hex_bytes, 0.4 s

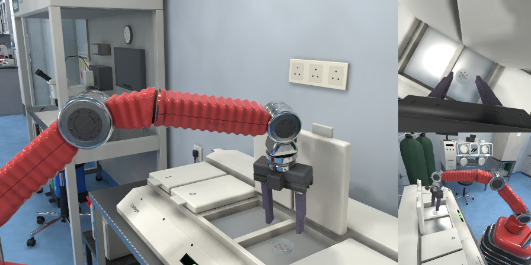R 210 452 827, 13 98 16, 79 0 -61, 69. Camera 526, 0 26 97, 100 0 0

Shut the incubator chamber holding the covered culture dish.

96F88D381730AE799A684
